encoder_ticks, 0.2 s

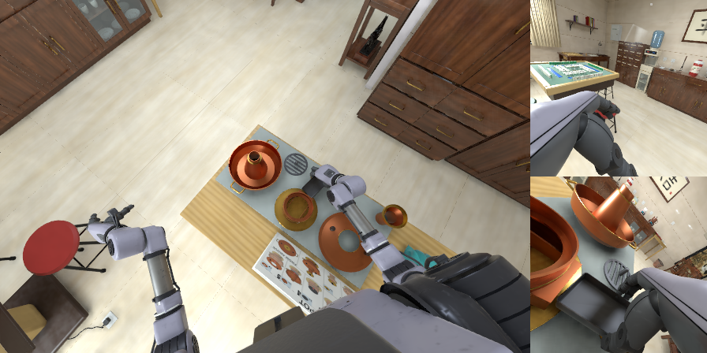R joints -18 17 93 24 -37 -26, 359 -367 60, 6 -15 -99, 94 34 1, 62, tips 15 8 125, 24 85 125, 5 85 125, -12 43 56, -28 40 51. L joints -4 10 97 -35 -57 116, 507 427 255, 69 -2 -72, -6 -100 -3, 96, tips 15 12 123, 26 -105 124, 5 -106 125, -16 -106 122, -40 -102 103. Torso joints 650. Base. Camera 208 -21 954, 29 -12 -95, -40 -92 0
1839,2238,3110,2316,1626,1752,62,15,8,125,24,85,125,5,85,125,-12,43,56,-28,40,51,2003,2167,3150,1649,1402,3364,96,15,12,123,26,-105,124,5,-106,125,-16,-106,122,-40,-102,103,650,0,0,2048

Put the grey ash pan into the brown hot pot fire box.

1830,2242,3113,2338,1630,1747,47,18,44,117,22,65,123,5,68,121,-12,42,56,-27,40,51,2002,2166,3150,1648,1402,3364,96,15,12,123,26,-105,124,5,-106,125,-16,-106,122,-40,-102,103,650,0,0,2048
